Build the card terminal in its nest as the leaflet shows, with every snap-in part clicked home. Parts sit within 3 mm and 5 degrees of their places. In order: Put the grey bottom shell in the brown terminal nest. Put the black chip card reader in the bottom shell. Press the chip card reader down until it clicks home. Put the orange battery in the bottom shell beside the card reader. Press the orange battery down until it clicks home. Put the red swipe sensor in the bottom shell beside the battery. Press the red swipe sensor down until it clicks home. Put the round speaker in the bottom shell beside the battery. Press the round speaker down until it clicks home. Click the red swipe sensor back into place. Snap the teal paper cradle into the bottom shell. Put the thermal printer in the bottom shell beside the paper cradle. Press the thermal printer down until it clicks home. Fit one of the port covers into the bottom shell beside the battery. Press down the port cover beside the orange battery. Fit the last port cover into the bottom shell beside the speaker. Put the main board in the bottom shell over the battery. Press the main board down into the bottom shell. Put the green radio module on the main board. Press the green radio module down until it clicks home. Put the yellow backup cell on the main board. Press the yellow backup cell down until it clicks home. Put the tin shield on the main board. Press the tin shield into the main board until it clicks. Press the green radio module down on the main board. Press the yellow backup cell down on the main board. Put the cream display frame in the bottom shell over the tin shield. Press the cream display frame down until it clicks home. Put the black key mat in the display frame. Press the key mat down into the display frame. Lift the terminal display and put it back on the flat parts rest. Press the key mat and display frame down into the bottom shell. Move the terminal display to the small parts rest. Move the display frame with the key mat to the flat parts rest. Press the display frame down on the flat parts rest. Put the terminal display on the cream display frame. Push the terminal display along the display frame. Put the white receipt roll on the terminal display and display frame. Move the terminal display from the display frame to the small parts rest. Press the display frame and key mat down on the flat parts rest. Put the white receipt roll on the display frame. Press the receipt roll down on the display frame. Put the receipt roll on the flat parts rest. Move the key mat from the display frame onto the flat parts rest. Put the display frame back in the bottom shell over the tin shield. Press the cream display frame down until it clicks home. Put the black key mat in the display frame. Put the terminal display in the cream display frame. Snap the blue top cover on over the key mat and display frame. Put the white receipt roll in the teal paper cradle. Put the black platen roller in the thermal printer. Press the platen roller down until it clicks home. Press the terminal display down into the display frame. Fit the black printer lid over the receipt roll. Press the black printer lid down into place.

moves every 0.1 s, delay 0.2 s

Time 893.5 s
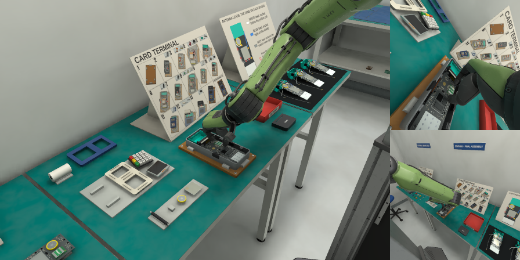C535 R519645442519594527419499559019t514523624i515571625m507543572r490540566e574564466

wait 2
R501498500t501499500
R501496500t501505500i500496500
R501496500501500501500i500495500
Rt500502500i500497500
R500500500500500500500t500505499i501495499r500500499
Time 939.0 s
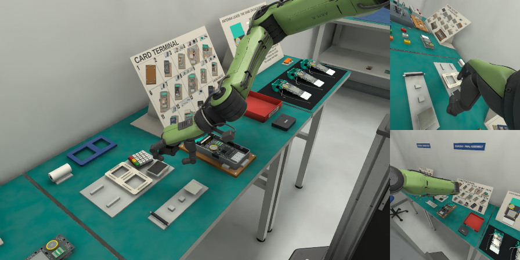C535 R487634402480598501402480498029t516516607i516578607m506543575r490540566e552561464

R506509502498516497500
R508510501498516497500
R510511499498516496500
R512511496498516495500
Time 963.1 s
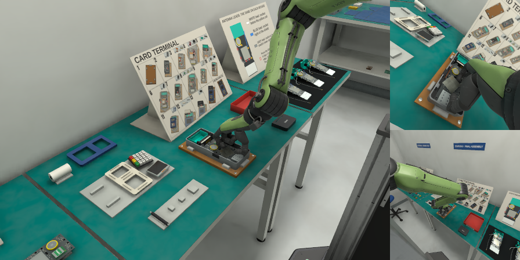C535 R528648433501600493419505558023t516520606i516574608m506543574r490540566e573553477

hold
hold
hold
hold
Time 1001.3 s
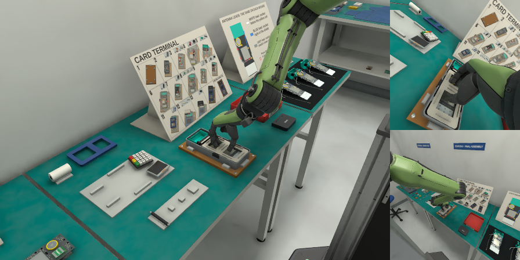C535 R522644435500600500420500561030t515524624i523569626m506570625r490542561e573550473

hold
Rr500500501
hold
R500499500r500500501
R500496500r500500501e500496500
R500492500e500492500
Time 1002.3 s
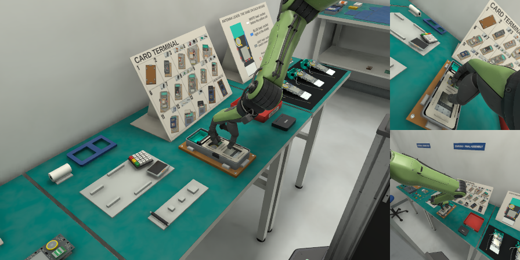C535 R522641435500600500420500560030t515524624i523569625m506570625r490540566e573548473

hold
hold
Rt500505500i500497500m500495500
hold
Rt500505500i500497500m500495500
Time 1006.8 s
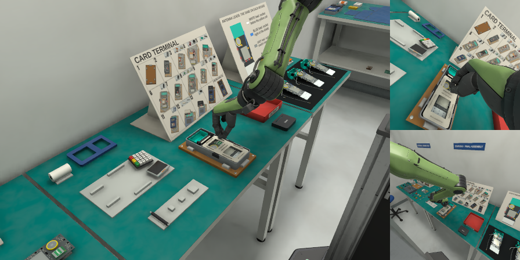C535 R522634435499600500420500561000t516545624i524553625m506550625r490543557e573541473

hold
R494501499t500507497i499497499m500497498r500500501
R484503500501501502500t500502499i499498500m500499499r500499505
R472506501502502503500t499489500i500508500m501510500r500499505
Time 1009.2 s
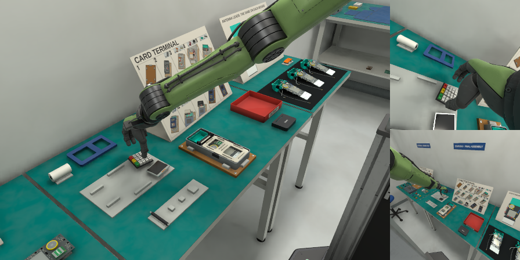C535 R457639426499600500437500578061t514509624i524585625m506585625r490540566e538553418

R500507500e499506499
R500511500e500510499
R500509500
hold
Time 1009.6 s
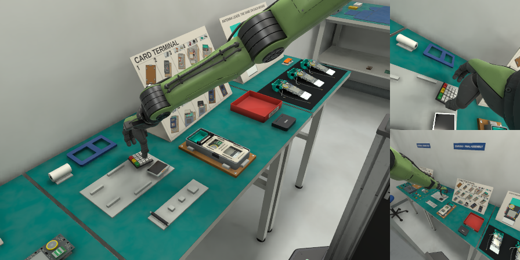C535 R457640426499600499437500578061t514509624i524585625m506585625r490540566e538554418

hold
hold
hold
hold
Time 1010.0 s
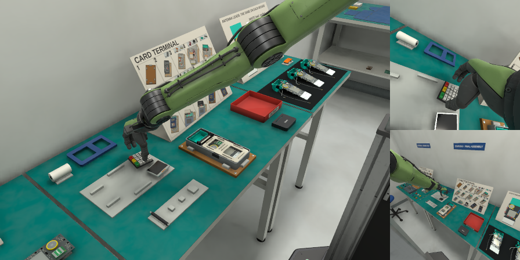C535 R457643426499600499437500578061t514509624i524585625m506585625r490540566e538556418

R501500501
R502499501501501501500
R502499501
hold
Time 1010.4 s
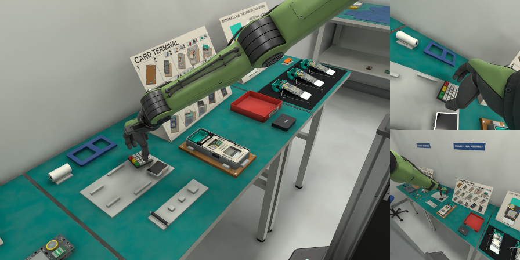C535 R457643426499600500437500578061t514509624i524585625m506585625r490540566e538556418

hold
hold
hold
hold
R501504500e500506501
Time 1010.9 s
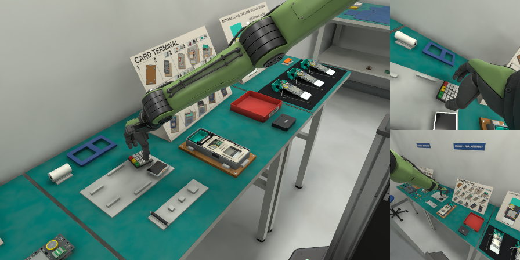C535 R458642427498600500438499578061t514509624i524585625m506585625r490540566e539557419

R500509500e501511501
R500512500e500513501
R499507500
hold
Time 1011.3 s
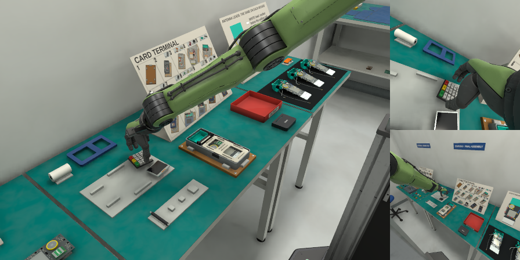C535 R458645427498600500438499578061t514509624i524585625m506585625r490540566e539559420

hold
hold
hold
hold
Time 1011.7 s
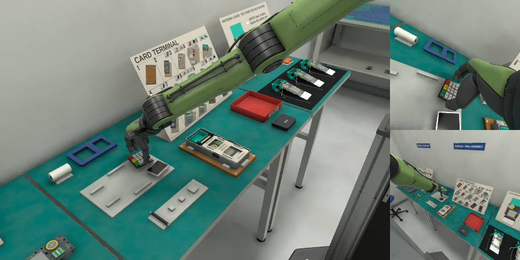C535 R458646427498600500438499578061t514509624i524585625m506585625r490540566e539561419

hold
R501502499
R501503499e500504500
R500503500
R499503500e500505501
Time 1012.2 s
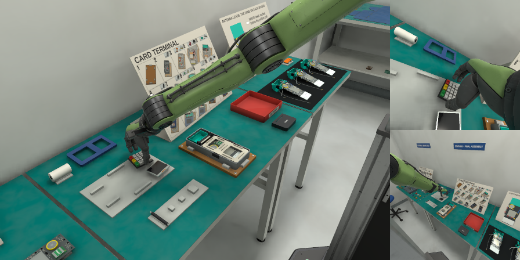C535 R458646427498600500438499578061t514509624i524585625m506585625r490540566e539561419

R499503500
R500504500
Re500503500
hold
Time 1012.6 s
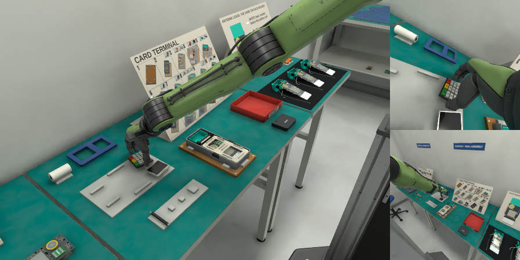C535 R458648427498600500438499578061t514509624i524585625m506585625r490540566e539562419

hold
hold
hold
Rt501507500i500495500m500495500
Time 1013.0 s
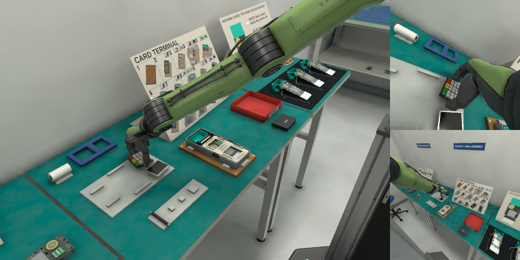C535 R458648427498600500438499578061t514509624i524585625m506585625r490540566e539563420

hold
Ri500495500m500495500
Rt500504500i500495500m500495500
Rt500502500i500499500m500499500
Rt500506499i500498499m500498499r500500499
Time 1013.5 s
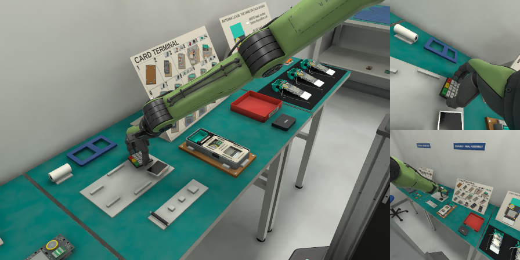C535 R458648427498600500438499578050t515515624i524580625m506580625r490540566e539563420

Rt500511499i499496500m500496499r500500497
Ri499495500m500495499
Rt501511499i499493500m500493499r500500497
Rr500500497
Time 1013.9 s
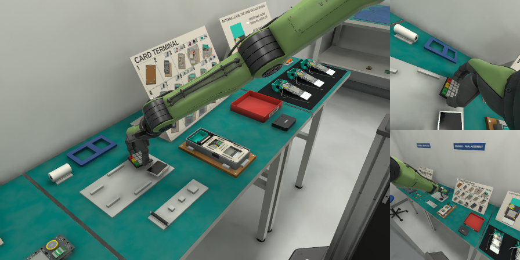C535 R458648427498600500438499578046t515517624i524578625m506578625r490540565e539563420

Rt501511498i500493499
Rr500500497
hold
Rt501512498r500501497
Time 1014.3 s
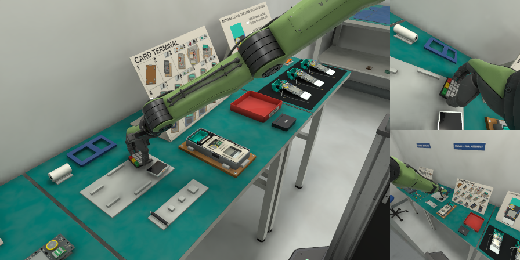C535 R458648427498600500438499578046t515517624i524577626m506578625r490540561e539563420

hold
R501499500
R501493500r500501499e500494500
R500485500e499484499
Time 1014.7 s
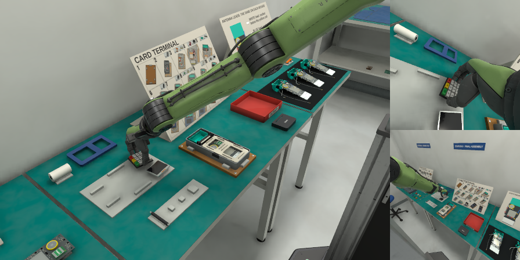C535 R458648427498600500438499578045t515517624i524577625m507578625r490541557e539563420

R500476500e500478500
R501473500r500501499e501478502
R501473500e501477502
R501479500e499477498
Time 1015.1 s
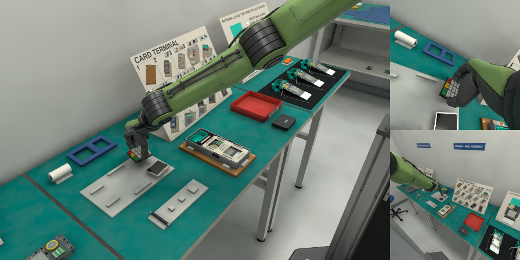C535 R457641427498600500438498578045t515517624i524577625m507578625r490542557e539558420

R501487500e499483497
hold
hold
hold
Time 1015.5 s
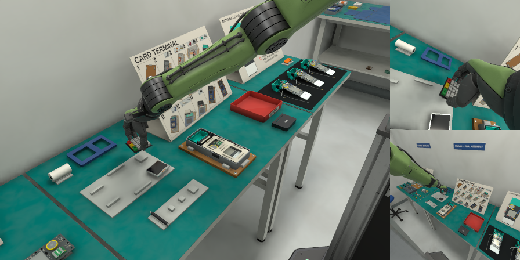C535 R458634427498600500438499578045t515517624i524577625m507578625r490543556e539549420

hold
hold
R500500503501497500500
R501501505502493501500
R502502509504488501500
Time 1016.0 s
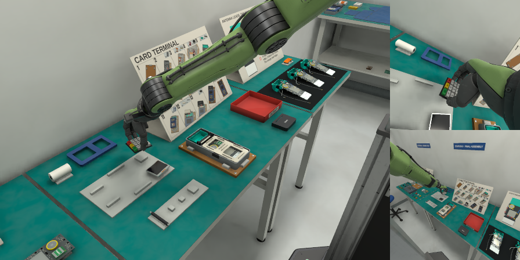C535 R458634427498600500438499578045t515517624i524577625m507578625r490543556e539549420

R502503511504485502500
R503503512504484502500
R506503510504484502500
R507501508504484502500
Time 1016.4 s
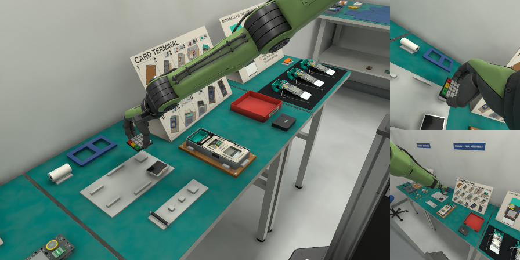C535 R458635430496600504427494568045t515517624i524577625m507578625r490543556e542550426

R508500507504484502500
R510500505504483501500
R512501504503483501500
R513501503503483501500
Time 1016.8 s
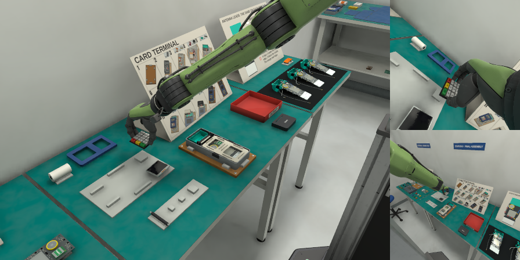C535 R461636434492599509413489549045t515517624i524577625m507578625r490543556e548551436

R514501502502483500500
R516501501502483500500
R517501501502484499500
R519501500502483499500
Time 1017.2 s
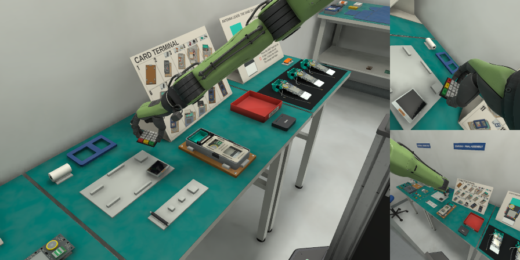C535 R467636436489599511404486525045t515517624i524577625m507578625r490543556e554550447

R521502499502483498500
R523502498501483498500
R524502497501483498500
R525502498501483497500t502512498
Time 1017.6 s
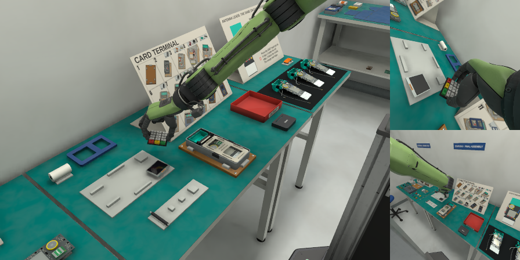C535 R475636437487599511401487501045t515517624i524577625m507578625r490543556e558546456

R527501498500484497500
R529501497500484497500
R531502496500483496500
R533502495500483496500
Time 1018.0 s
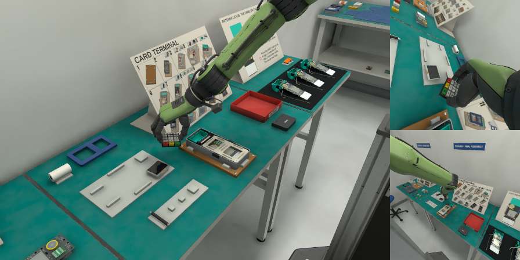C535 R485637436488599509403491477045t516517624i524577625m507577625r490543556e562541463

R534502495499483496500
R535501495498484496500
R537501496498484496500
R539500495498483496500
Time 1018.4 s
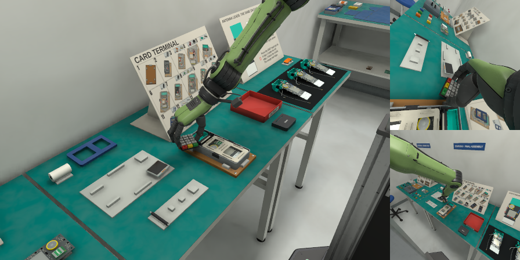C535 R499638435491599507411495454045t516517624i524577625m507577625r490543556e565536469

R541500495498483496500
R543499495497484496500
R543499496496485496500
R536498497496487497500
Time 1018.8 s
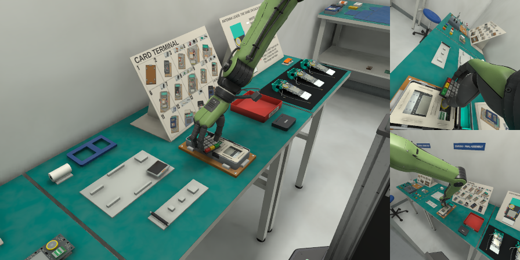C535 R515638433496600503425499434045t516517624i524577625m507577625r490543556e568532474

R527498498497490498500
R515499499
hold
hold
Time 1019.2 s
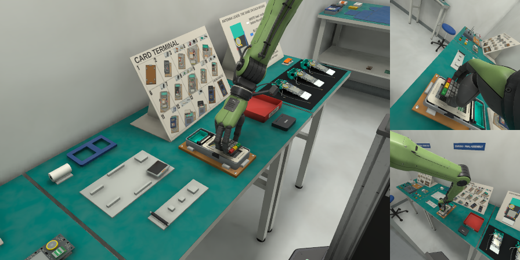C535 R530638432499600498438498422045t516517624i524577625m507577625r490543556e572529477

hold
Rt500512498
hold
R501500501500499500500
R502500501
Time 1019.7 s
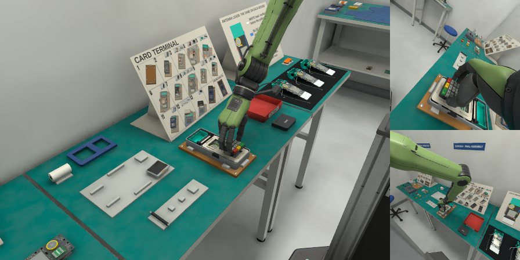C535 R531638432500600497439498421045t516517624i524577625m507577625r490543556e573528478

hold
hold
hold
R501502500
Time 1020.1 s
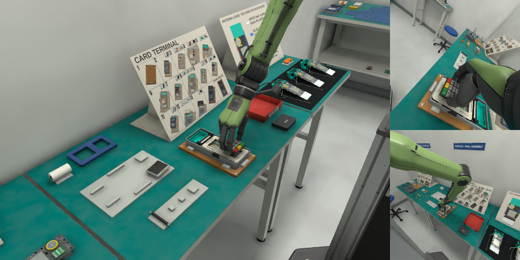C535 R532638433500600497440498420045t516517624i524577625m507577625r490543556e573528478

R501506500e500507500
R500510499e499510500
R499510499e498510500
hold
hold
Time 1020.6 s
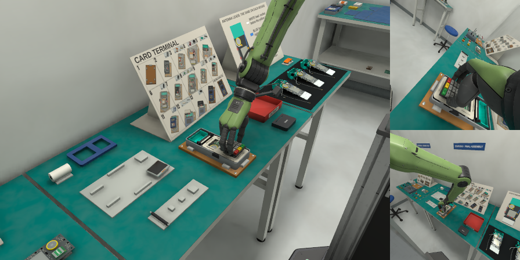C535 R532640433500600497440498420045t516517624i524577625m507577625r490543556e573530478

R501499500
hold
hold
R501500499
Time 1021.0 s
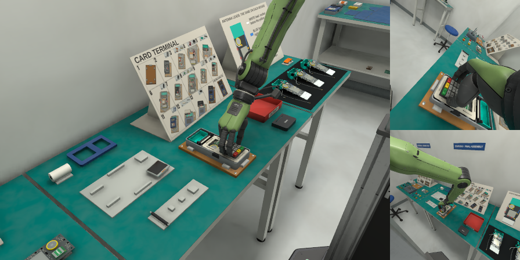C535 R532642433500600497440498420045t516517624i524577625m507577625r490543556e573532478

hold
hold
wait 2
R500501500
R500502500
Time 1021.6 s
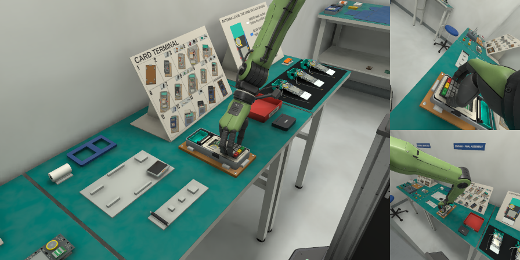C535 R532642432500600497440498420045t516517624i524577625m507577625r490543556e573532478

R500503499e499503500
R500503499
hold
R500499501
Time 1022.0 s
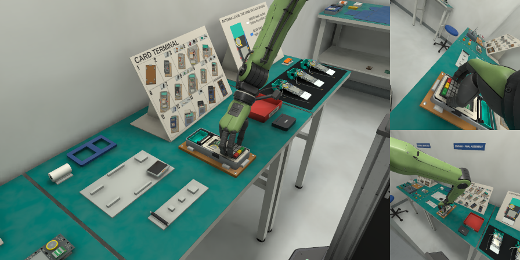C535 R532642432500600497440498420045t515517624i524577625m506577625r490543556e573532478

hold
hold
R501500500
hold
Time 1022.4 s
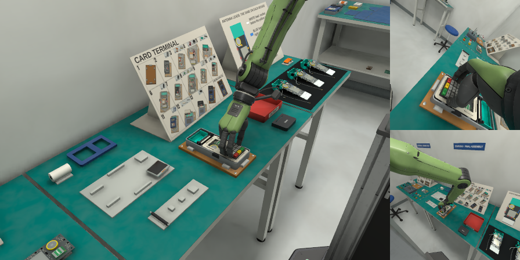C535 R532642432500600497440498420045t515516624i524577625m507577625r490543556e573532478

Rt500507500i500497500m500497500
Rt500501500i500499500m500499500
Rt500499500i500501500m500501500
Rt500497500i500503500m500503500
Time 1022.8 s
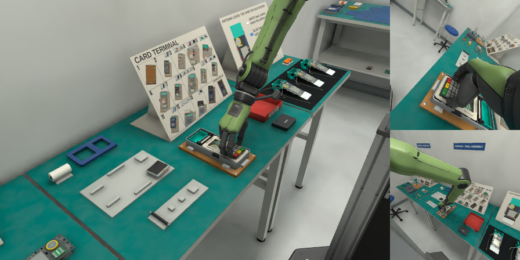C535 R532642432500600497440498420046t515516624i524577625m506577625r490543556e573533478

Rt500496500i500504500m500505500
hold
Rm500505501
Rm500505501
hold
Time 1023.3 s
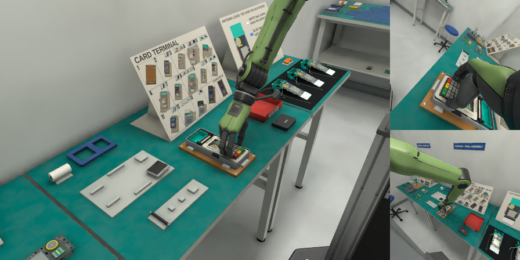C535 R532642432500600497440498420053t515512624i524581625m506579624r490543556e573533478

Rm501505501
Rm501506501
hold
Rm500507501
R500498500
R500493500m500504501e501493500
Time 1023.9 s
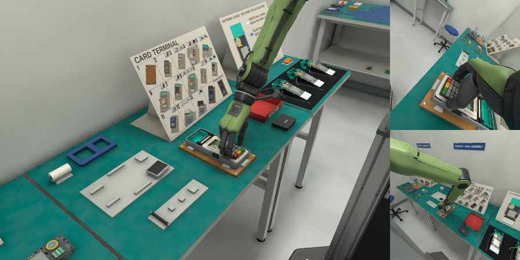C535 R532642432500600497440498420054t515511624i524581625m507580624r490543556e573533478

R500488500i500501500m500497500r500499502e501489500
R501488500r500499505
Rr500499505
Rr500499506
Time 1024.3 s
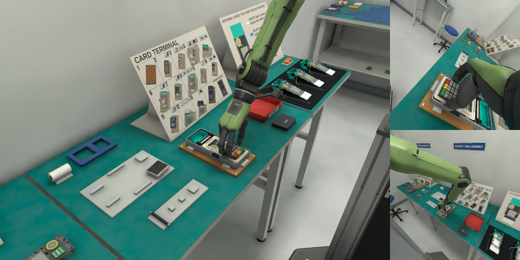C535 R532640432500600497440498420057t515511624i524582625m507585626r490543556e573530478

Rr500499505
Rr500499504
hold
Rt500506500i500494500m500494500
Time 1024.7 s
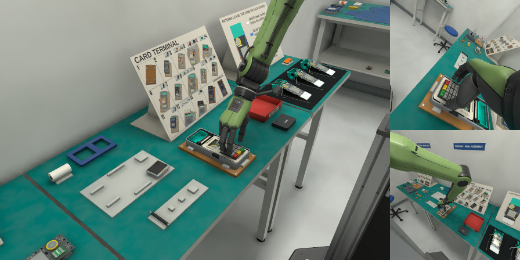C535 R532639432500600497440498420056t515511624i524582625m507583625r490541564e573529478

Rt500503500i500496500m500495500
Rt500506500m500498500
Ri500496500m500496500
Rt500504500i500495500m500495500
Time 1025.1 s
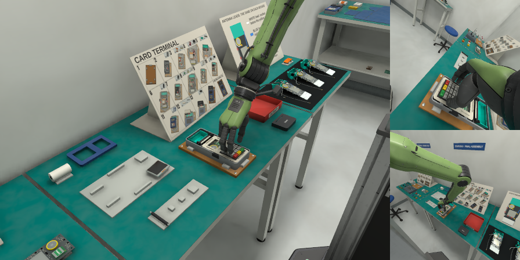C535 R532639432500600497440498420049t515514624i524578626m507578625r490540566e573529478

Rt500504500i500495500m500495500
Rt500504500i500496500m500496500
Rt499500500i500499500m500499500
Rt500504499i499497499m500497499r500500499
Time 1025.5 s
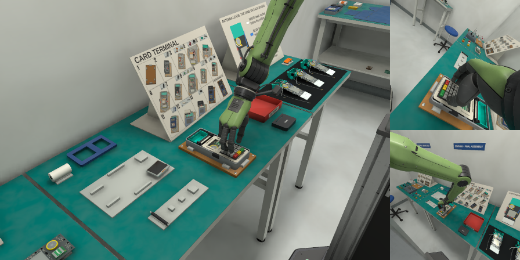C535 R532639432500600497440498420038t515520624i524573626m507573625r490540566e573529478

Rt500499500i500499500m500499500r500500501
Rt500504500i500498500m500498500r499500500
Rt501507499i500497499m500497499r500500498
Rt500501500i500501500m500501500r500500501
Rr500500501
Rm500502501
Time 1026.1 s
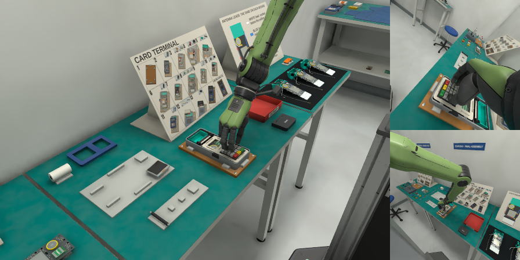C535 R532639432500600497440498420028t516526624i524568625m506569624r490540565e573529478

hold
R500501500
R500502500
R500503500e500503500
R500504499
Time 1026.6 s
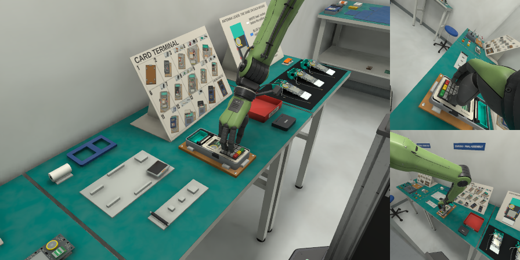C535 R532639432500600497439498420033t515523624i524571625m507571625r490540566e573529478

R500504499e499504500
R500504500
R500504500e499504500
R501504501
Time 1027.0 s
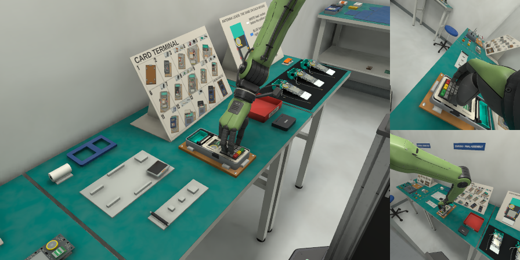C535 R532640432500600497440498420033t515523624i524571625m506571625r490540566e573530478

R499500500500500500500
Rm500502501
Ri500502501
Rm500503501
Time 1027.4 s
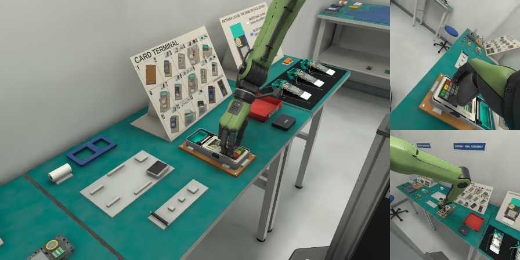C535 R532641432500600497440497420033t515522624i524571625m506570625r490540566e573531478

Rt500501501
Rt500501501i500499500
Rm500503502
Rt500501500
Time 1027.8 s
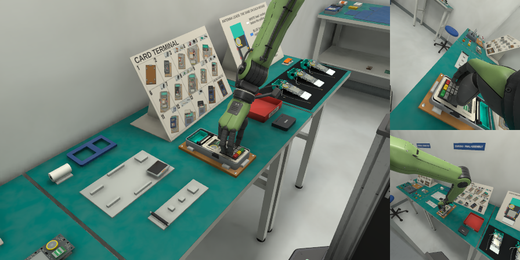C535 R532641432500600497440498420034t515522625i524572626m506571625r490540566e572531478

hold
hold
Rm500503501
hold
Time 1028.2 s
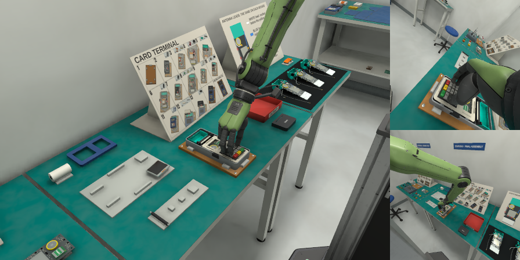C535 R532640432500600497440498420034t515522625i524571626m506571625r490540566e572531478

Rt500502499
hold
Rm501503501
hold
Rm501504502
